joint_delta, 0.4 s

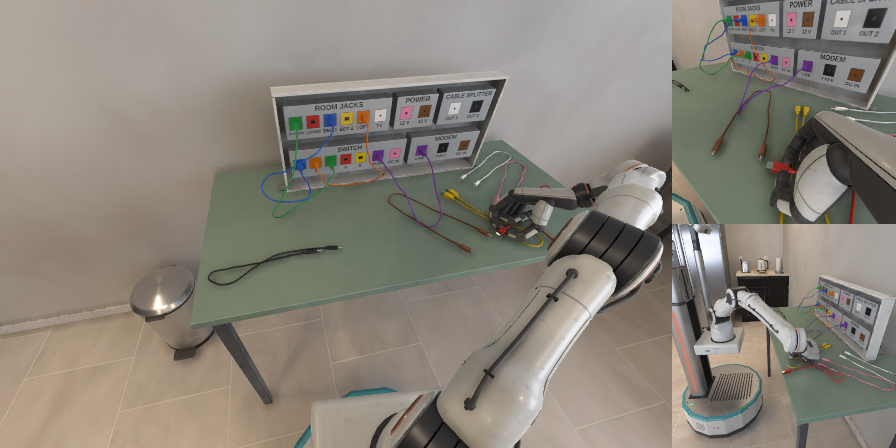R joints 54 54 51 2 119 -112, 534 -384 -2, -23 48 -85, 91 42 0, 0, tips 25 51 153, 26 80 156, 9 61 101, -14 57 91, -30 56 81. Torso joints 312. Base. Camera 23 146 583, 71 -7 -70, -10 -100 0

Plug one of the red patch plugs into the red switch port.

R500498500499502500500t504532481i507469478m500500493r500501494l500502495 B500500500
